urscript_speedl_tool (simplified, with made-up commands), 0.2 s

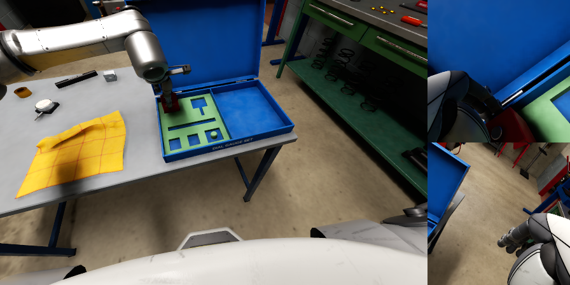R 425 52 401, 0 100 0, -14 0 99, 104, tips 9 -10 133, 25 112 135, 7 113 135, -11 113 131. L -167 391 482, 0 100 0, 29 0 -96, 43, tips 14 -21 134, 25 -79 135, 6 -80 136, -11 -47 60. Base. Head -8 54. Camera 1270, 0 81 59, 100 0 0

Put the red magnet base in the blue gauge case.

right: speedl(in_tool([0.000, 0.000, 0.000, 0.00, 0.00, 0.00]), a=5)
right: rq_move(0)
right: set_thumb([0.000, 0.000, 0.000])
right: set_index([0.000, 0.000, 0.000])
right: set_middle([0.000, 0.000, 0.000])
right: set_ring([0.000, 0.000, 0.000])
left: speedl(in_tool([-0.003, 0.000, 0.021, 0.00, 0.00, 0.00]), a=5)
left: rq_move(186)
left: set_thumb([0.000, 0.000, 0.000])
left: set_index([0.000, 0.000, 0.000])
left: set_middle([0.000, 0.000, 0.000])
left: set_ring([0.000, 0.000, 0.000])
set_base([0.000, 0.000, 0.00])
set_head([0.00, 0.00])
